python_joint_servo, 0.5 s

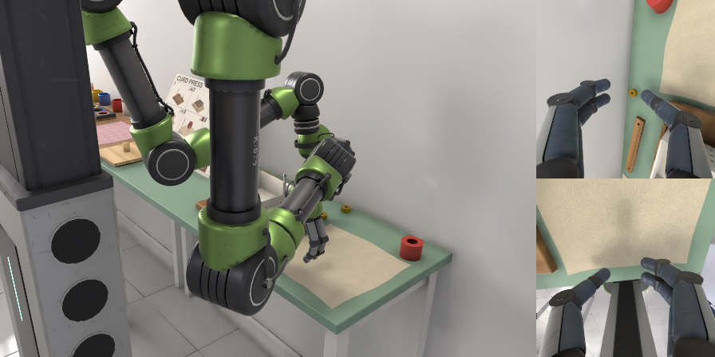R joints -20 -11 116 36 -88 116, 374 -46 72, 0 -1 -100, -3 -100 1, 42, tips 0 -30 145, 12 29 147, -12 29 147. L joints -17 12 106 8 -113 12, 591 47 176, 66 -20 -72, -74 2 -68, 42, tips 0 30 145, 12 -29 146, -12 -29 147. Torso joints 657. Base. Camera -292 -703 631, 60 70 -39, 76 -65 1
right.servo_j([-0.351, -0.184, 2.017, 0.632, -1.541, 2.030])
right.gripper.move(0.042)
right.move_thumb(0.000, -0.030, 0.145)
right.move_index(0.012, 0.029, 0.147)
right.move_middle(-0.012, 0.029, 0.147)
left.servo_j([-0.304, 0.205, 1.852, 0.138, -1.978, 0.212])
left.gripper.move(0.042)
left.move_thumb(0.000, 0.030, 0.145)
left.move_index(0.012, -0.029, 0.146)
left.move_middle(-0.012, -0.029, 0.147)
torso.move(0.657)
base.move(0.000, 0.000, 0.000)

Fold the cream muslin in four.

right.move_thumb(0.000, -0.030, 0.146)
right.move_index(0.012, 0.030, 0.147)
right.move_middle(-0.012, 0.030, 0.147)
left.servo_j([-0.338, 0.521, 1.313, 0.687, -1.937, 1.338])
left.move_middle(-0.012, -0.029, 0.146)
